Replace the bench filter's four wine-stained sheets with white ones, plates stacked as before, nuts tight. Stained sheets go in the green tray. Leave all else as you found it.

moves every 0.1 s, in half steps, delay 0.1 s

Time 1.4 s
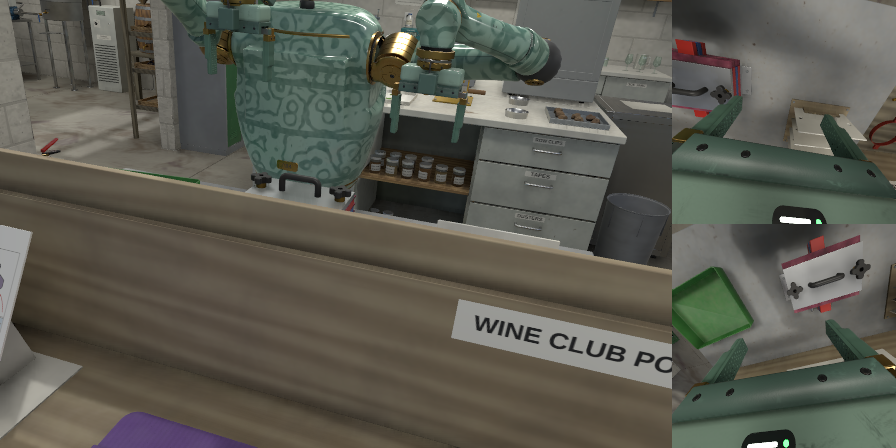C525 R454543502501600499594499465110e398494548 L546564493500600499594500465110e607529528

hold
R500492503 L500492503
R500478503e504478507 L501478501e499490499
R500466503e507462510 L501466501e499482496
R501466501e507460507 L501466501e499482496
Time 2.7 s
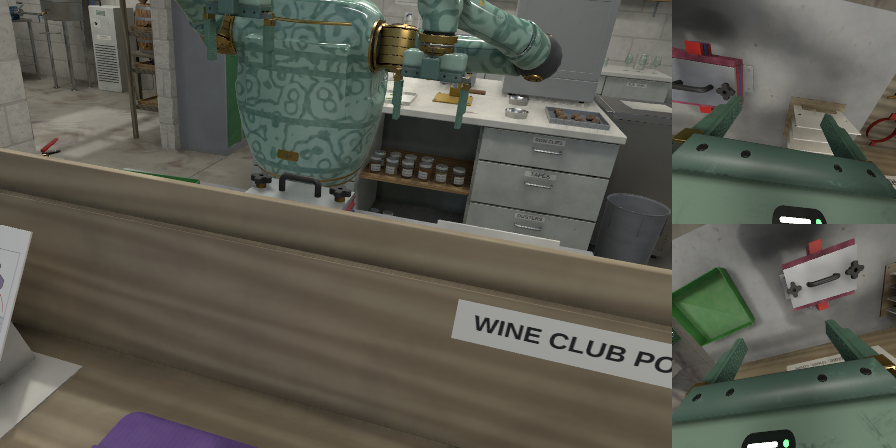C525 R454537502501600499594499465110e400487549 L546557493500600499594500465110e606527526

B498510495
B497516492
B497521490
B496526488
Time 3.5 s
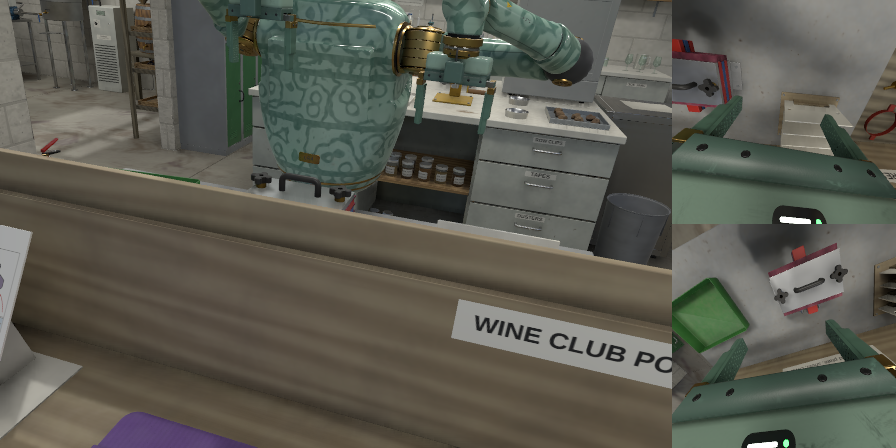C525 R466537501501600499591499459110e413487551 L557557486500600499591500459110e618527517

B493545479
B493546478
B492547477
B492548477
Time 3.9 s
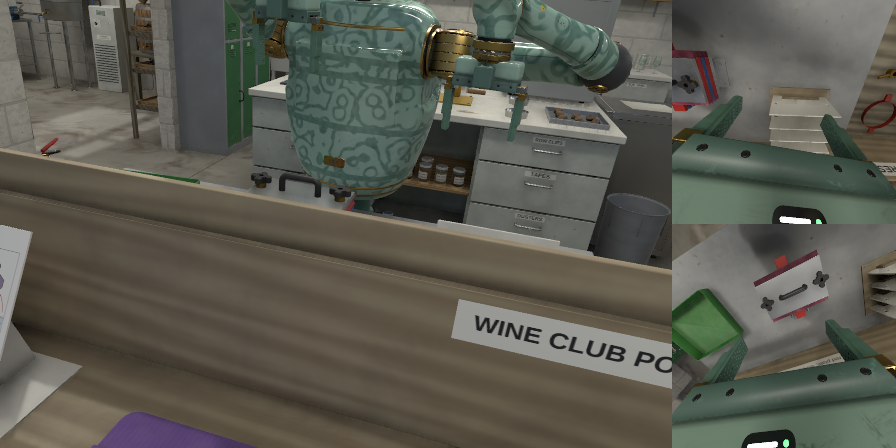C525 R480537498501600499588499453110e432487552 L570557477500600500588500453110e634527502

B492549477
B493548477
B493546478
B494544479
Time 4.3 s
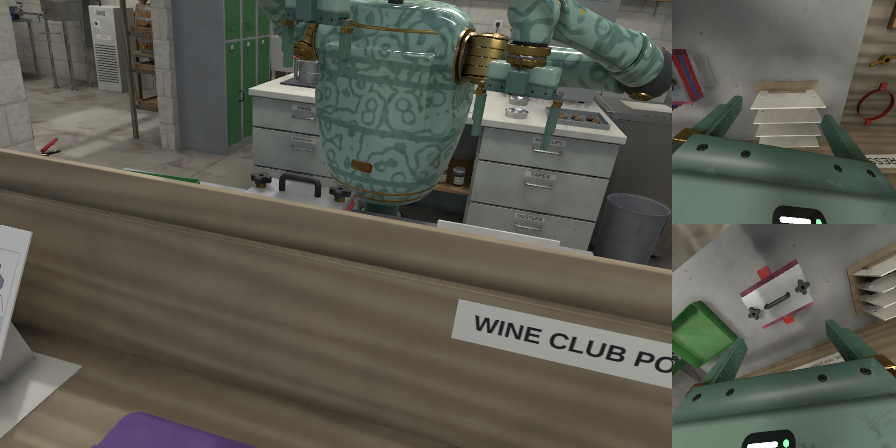C525 R494537494500600499585499447110e449487551 L582558467500600500585500447110e647527488

B494542480
B494537482
B494534484
B495530486
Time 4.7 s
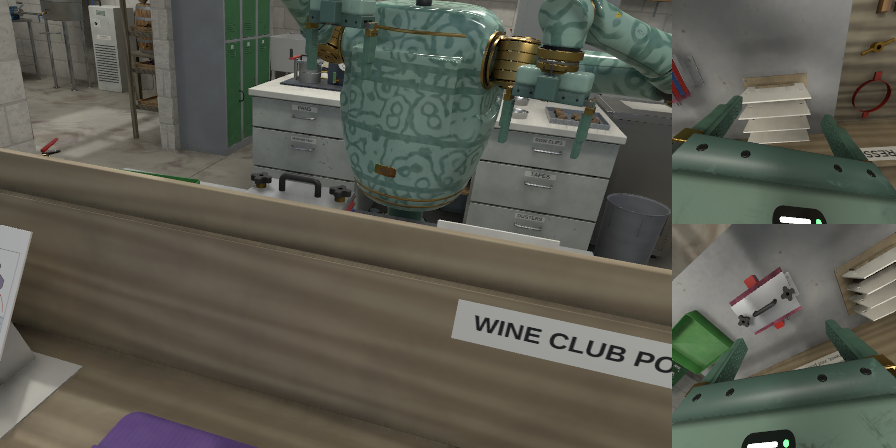C525 R504537490500600499582499442110e462487550 L590558459500600500582500442110e657527476

B496525488
B497520490
B498515493
B498509496
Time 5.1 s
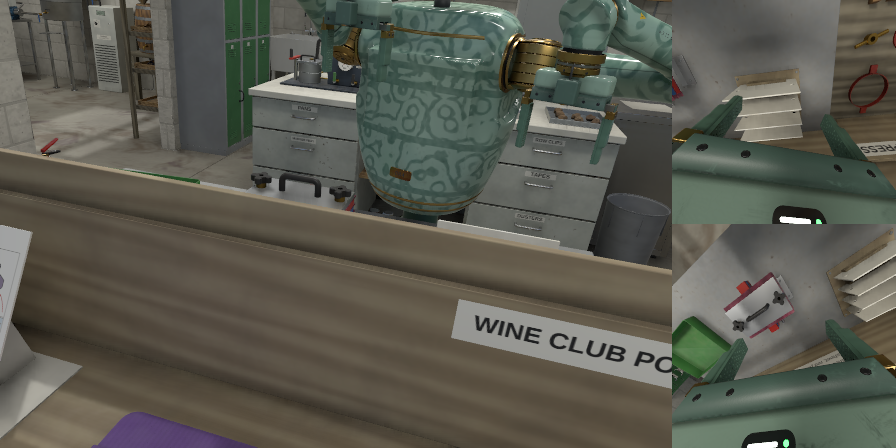C525 R509537488500600499580499440110e470487549 L595558454500600500580500440110e662527469

hold
hold
hold
hold
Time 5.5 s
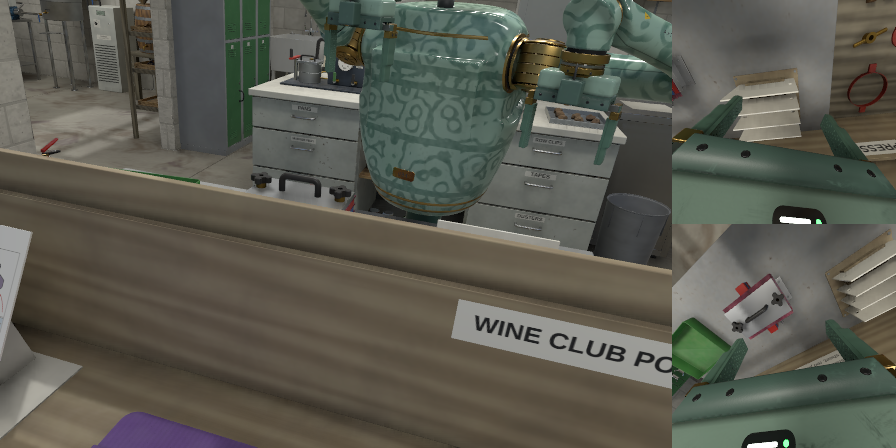C525 R510537488501600499580499440110e471487549 L595557454500600499580500440110e662527469

hold
hold
hold
hold
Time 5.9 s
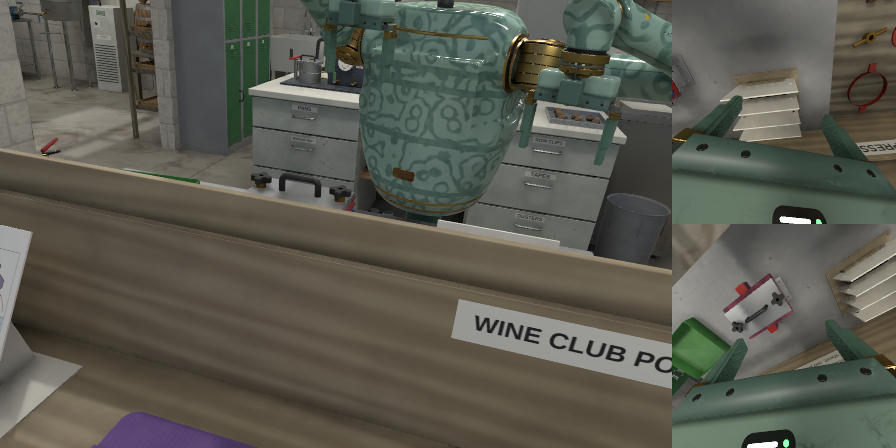C525 R510537488500600499580499440110e471487549 L595557454500600500580500440110e662527469

hold
R501500501500508500460
R501500501500546500460
R500498500500588500461
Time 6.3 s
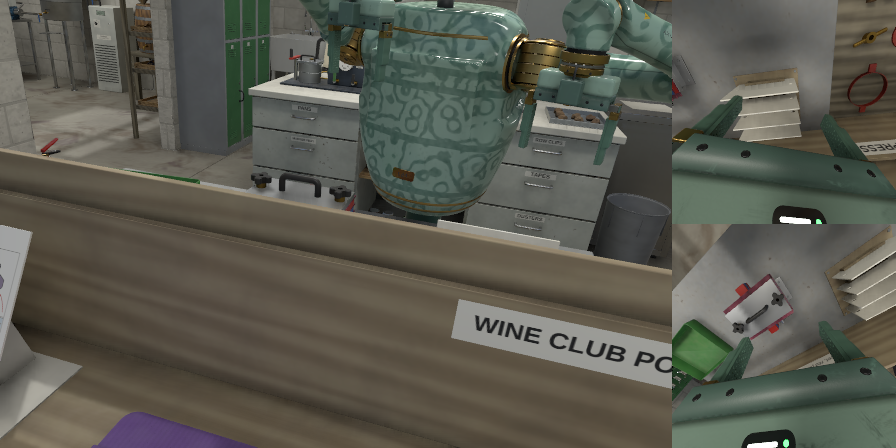C525 R510537488501600499571499430070e471487549 L595557454500600500580500440110e662527469

R500498500500610500500
R499498501500616500500
R500500503500614500500
R501500501500614500500
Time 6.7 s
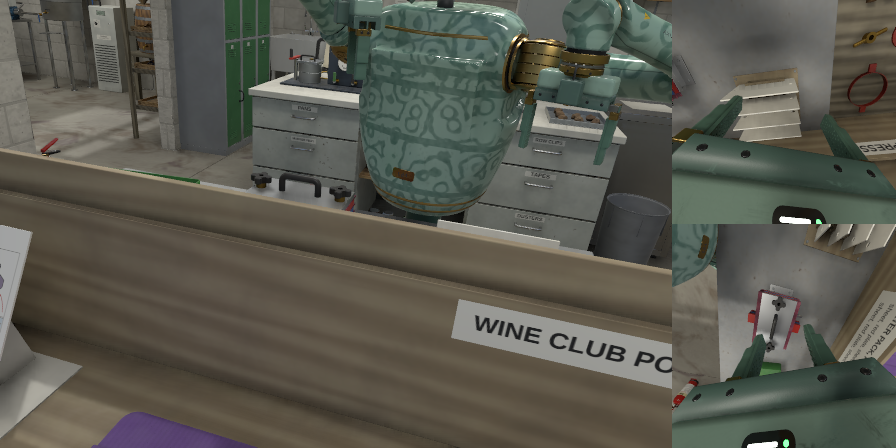C525 R510537488501600500498500400054e470487549 L595557454500600500580500440110e662527469

R500500500500614500500
R500498500500616500500
R499498501500616500500
R500498503499616501500
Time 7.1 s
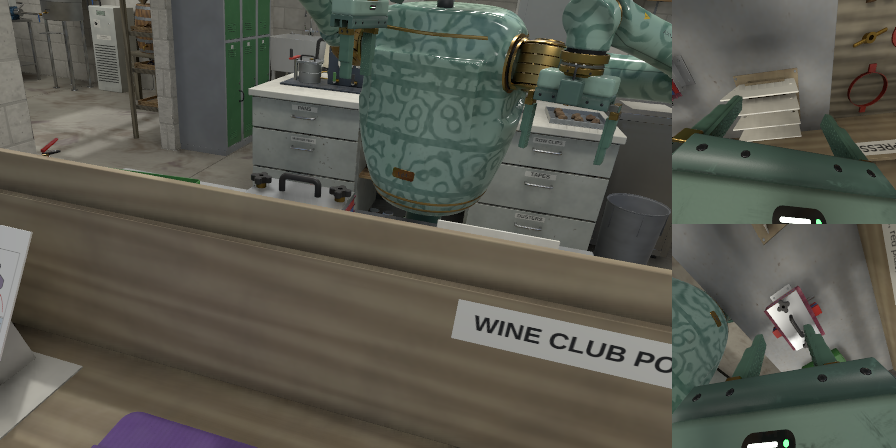C525 R510537488501600500425500434054e470487548 L595557454500600500580500440110e662527469

R501500501499614501500
R501500501500616500500
R500500500500616500500
R500498500500616500500
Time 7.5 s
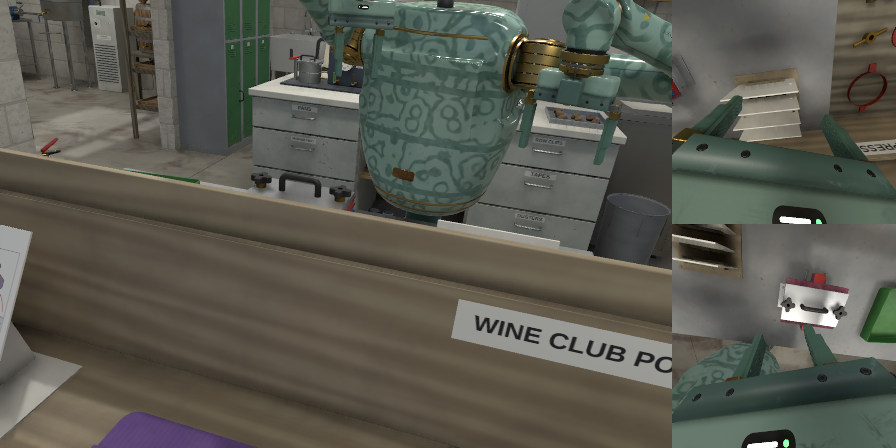C525 R510537488501600499401501512054e470487549 L595557454500600500580500440110e662527469

R500498500500614500500
R501500501500614500500
R500500503500614500500
R500500503500608497500
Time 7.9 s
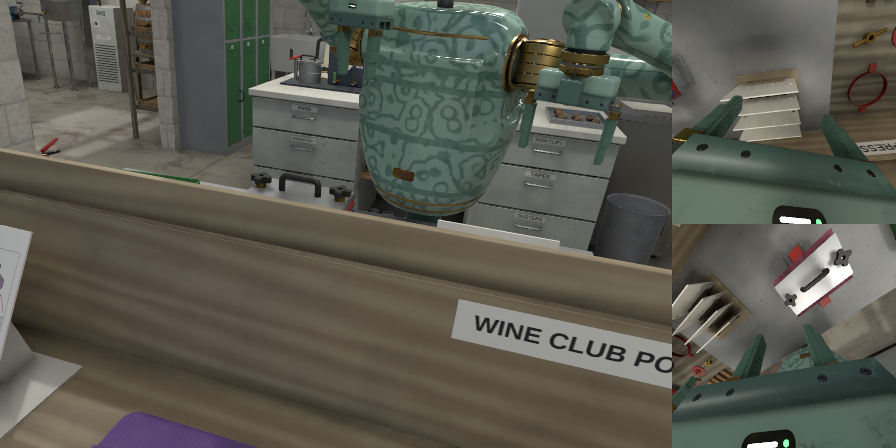C525 R510537488501600499442501581054e470487548 L595557454500600500580500440110e662527469

R499504501502566484500
R500508503500522470500
R498510504497500465500
R498508504496498463500
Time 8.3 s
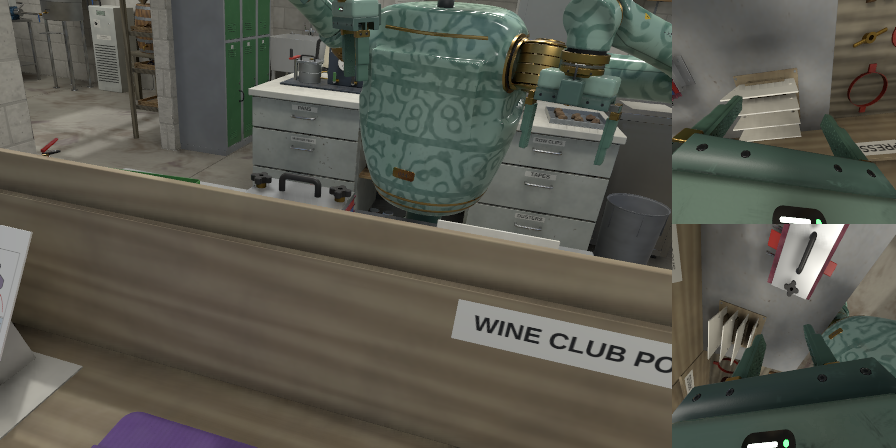C525 R510538488514599498468507595054e466491550 L595557454500600500580500440110e662527469

R501508504496500460500
R501506504496502460500
R500506503496504463500
R499506501496508463500
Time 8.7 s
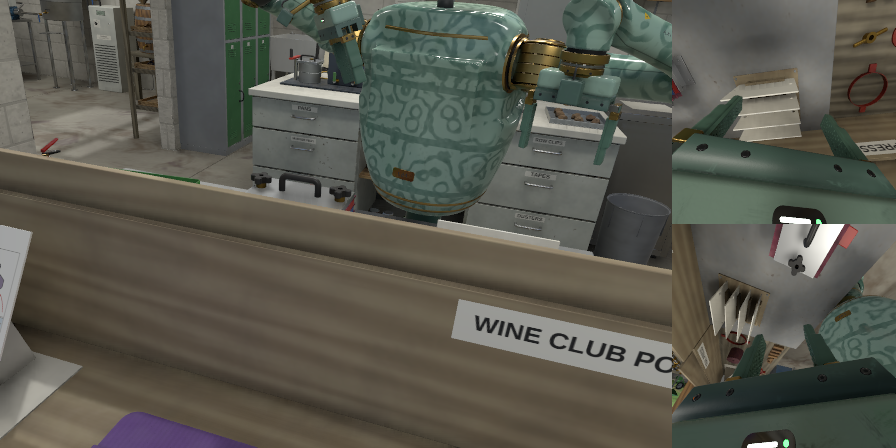C525 R509540489543590494473520594054e452505554 L595557454500600500580500440110e662527469

R499506501496510463500
R497504503496512463500
R499502501496514463500
R499502501497516465500
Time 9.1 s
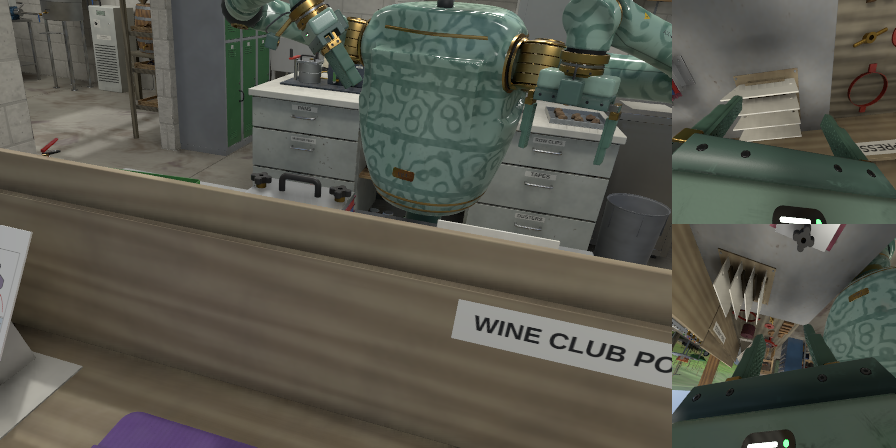C525 R509541489565575486488528595054e445517560 L595557454500600500580500440110e662527469

R499502501498516466500
R496504501498518466500
R494504500498520466500
R494502500498522469500
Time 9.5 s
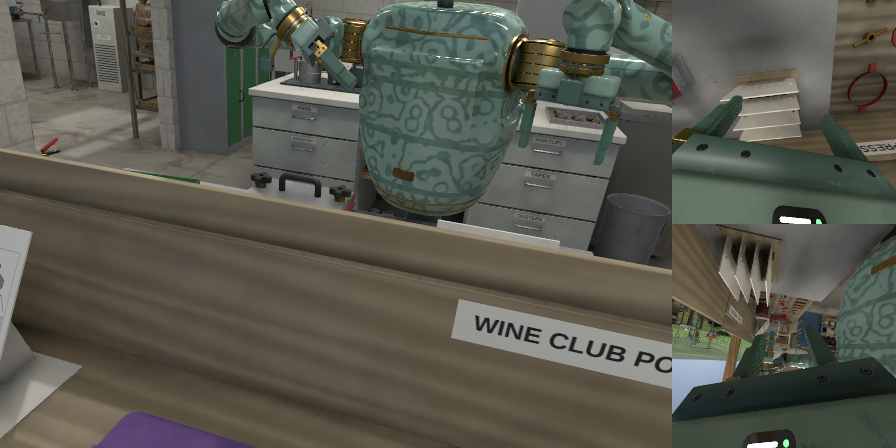C525 R508542489578557475508530595054e440529567 L595557454500600500580500440110e662527469

R494502500500522470500
R494504500502524470500
R492504500502524470500
R492504500502526470500
